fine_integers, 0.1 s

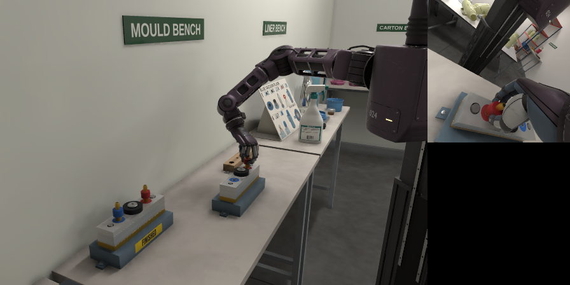R 369 -324 120, 2 2 -100, -54 84 0, 18, tips 11 23 104, 20 54 105, 5 53 104, -8 34 51, -17 33 46. Base. Camera 703 755 559, -19 -93 -32, -98 19 0
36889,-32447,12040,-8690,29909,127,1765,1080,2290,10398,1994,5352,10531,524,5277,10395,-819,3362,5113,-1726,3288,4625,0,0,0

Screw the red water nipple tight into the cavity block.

36749,-32517,12076,-924,31127,35,265,1580,3990,9898,1894,4452,10231,510,4709,10172,-823,3369,4964,-1740,3322,4527,7,6,-2
